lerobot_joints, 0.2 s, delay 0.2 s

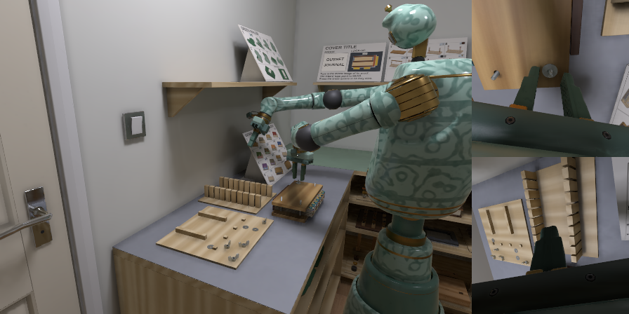R joints 88 9 -90 42 -92 68 3, 661 -29 230, 23 50 -84, 14 -87 -48, 0. L joints 67 -5 -83 67 94 -105 2, 439 -81 93, 1 -1 -100, 97 -23 1, 30. Torso joints 407. Base. Camera 42 1115 507, 50 -83 -25, -85 -52 0
{"right_j1.pos": 87.6, "right_j2.pos": 9.3, "right_j3.pos": -89.5, "right_j4.pos": 42.1, "right_j5.pos": -92.2, "right_j6.pos": 67.7, "right_j7.pos": 3.1, "right_grip.pos": 0, "left_j1.pos": 66.6, "left_j2.pos": -5.2, "left_j3.pos": -83.3, "left_j4.pos": 67.3, "left_j5.pos": 93.8, "left_j6.pos": -105.2, "left_j7.pos": 1.7, "left_grip.pos": 27, "t1.pos": 407.2, "forward.pos": 0.0, "left.pos": 0.0, "turn_left.pos": 0.0}

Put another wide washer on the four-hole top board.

{"right_j1.pos": 87.6, "right_j2.pos": 9.5, "right_j3.pos": -89.5, "right_j4.pos": 42.5, "right_j5.pos": -92.2, "right_j6.pos": 67.6, "right_j7.pos": 3.2, "right_grip.pos": 0, "left_j1.pos": 66.4, "left_j2.pos": 11.2, "left_j3.pos": -82.3, "left_j4.pos": 84.2, "left_j5.pos": 96.6, "left_j6.pos": -107.7, "left_j7.pos": -2.7, "left_grip.pos": 27, "t1.pos": 407.3, "forward.pos": 0.1, "left.pos": 0.1, "turn_left.pos": 0.0}
